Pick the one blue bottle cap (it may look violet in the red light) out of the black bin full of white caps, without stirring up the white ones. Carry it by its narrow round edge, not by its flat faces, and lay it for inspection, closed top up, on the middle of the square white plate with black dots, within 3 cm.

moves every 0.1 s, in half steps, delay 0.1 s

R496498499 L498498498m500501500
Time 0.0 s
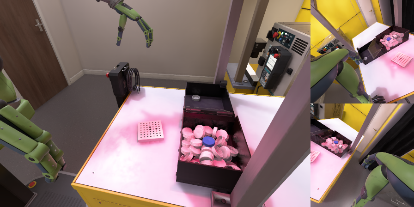C536 R447547282500600500598500479118t515472641i523610644m506610644e339448263 L475544421500600500402500521118t515527641i523390644m506390644e362454420

L502500490t500495502i500506500m500506500
L510502480t500489502i500512500m500512500
L526508460500498500500t500489502i500512500m500512500
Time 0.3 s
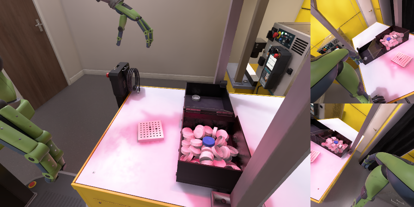C536 R447547282500600500598500479118t515472641i523610644m506610644e339448263 L475544421500600500402500521118t515527641i523391644m506391644e363454420

R498498498 L542516439500494498500t500491503i500512500m500512500
L559526416500488498500t500490500i500512500m500512500
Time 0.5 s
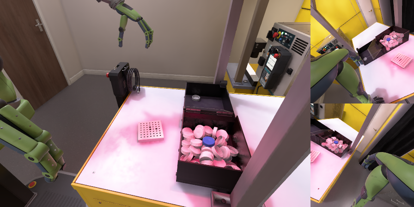C536 R447547282500600500598500479118t515472641i523610644m506610644e339448263 L476545419500600500402500521102t515518643i523401644m506400644e364454419

L571532396501482496500i500512500m500512500
L580534383499476496500i500512500m500512500
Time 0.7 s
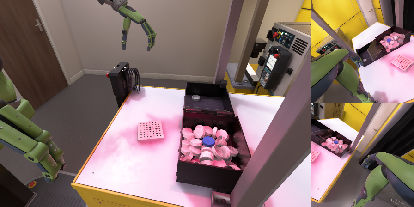C536 R447547282500600500598500479118t515472641i523610644m506610644e339448263 L480547414500600500402500519091t515514645i523408644m506407644e368455418

L583534377499470494500t500496500i500512500m500512500
L585536376500464492500t500493499i500511500m500511500
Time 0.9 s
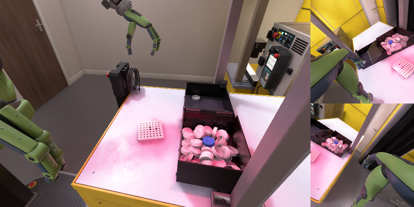C536 R447547282500600500598500479118t515472641i523610644m506610644e339448263 L486550406500600500401500513079t515509646i523415644m506415644e374456415

L585536374500458492500t500491499i500505500m500505500
L585534374500454492500t500493500i500503500m500503500
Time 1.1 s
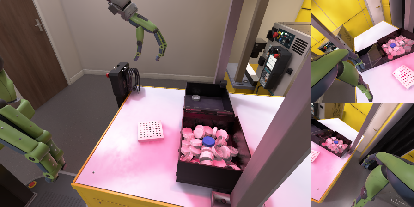C536 R447547282500600500598500479118t515472641i523610644m506610644e339448263 L493553397501600500400501505069t515507644i523423644m506423644e380457410

L585532374500452490500t500491501
L585532376500452490500t500497501i500503500m500502500
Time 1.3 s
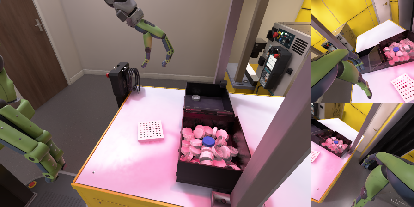C536 R447547282500600500598500479118t515472641i523610644m506610644e339448263 L500556387503600499400503493062t515502645i523425644m506425644e387458400

L585532376500452490500t500487503i499510498m500506499
L585534376500454490500t500496501i500500499m500501500
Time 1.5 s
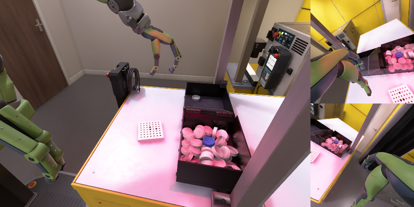C536 R447547282500600500598500479118t515472641i523610644m506610644e338448263 L506559378505600500402505481056t515497645i523426644m506426644e393461387

L585534374500456490500t500492501i500503499m500502499
L585540374500460492500t500502498i501494501m500497500
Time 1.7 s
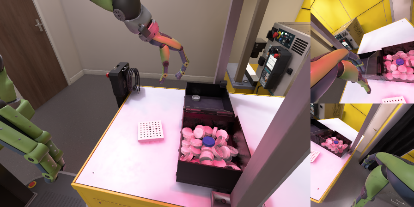C536 R447547282500600500598500479118t515472641i523610644m506610644e338448263 L515562366507600500406507466046t515491647i523430643m506429643e401468368

L585546376500466492500t500502499i500497501
L580562383499472494500m500498501
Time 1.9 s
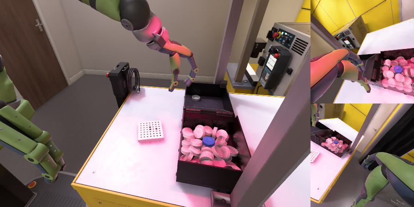C536 R447547282500600500598500479118t515472641i523610644m506610644e338448263 L520564359509600501409509459046t515490647i523430643m506428643e404471363

L574578390499480494500
L563592406499486496500
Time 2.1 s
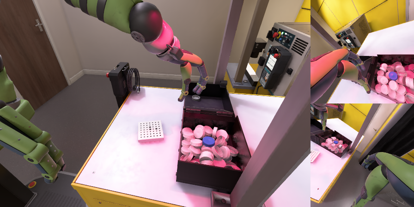C536 R447547282500600500598500479118t515472641i523610644m506610644e338448263 L527568350510599502413510451051t515492646i523426644m506426643e409480354

L551598426
L537590446
